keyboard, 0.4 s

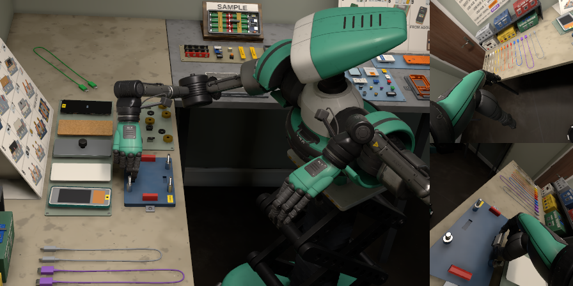R -106 1209 1541, 0 100 0, 12 0 -99, 15, tips 15 26 124, 15 69 125, 6 43 71, -10 41 63, -21 40 57. L 273 989 1174, -1 100 1, 88 0 47, 96, tips 15 12 123, 21 -106 124, 4 -106 125, -13 -107 122, -28 -104 102. Base. Camera 1247, 6 58 81, 100 -10 0

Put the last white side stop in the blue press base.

R> a1 r24 w4 e2 z9 thumb 0 1 0 middle 0 0 1 ring 0 0 -1
